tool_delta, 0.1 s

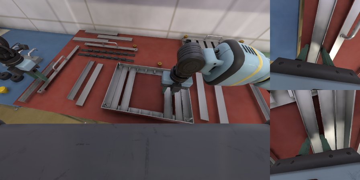R 167 399 219, 0 100 0, 99 0 -17, 35. L -527 402 308, -1 100 0, 98 1 -18, 43. Base. Head 0 60. Camera 418, 0 87 50, 100 0 0

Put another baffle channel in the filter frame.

R500500500500500500515 L500500500500500499484 E500500
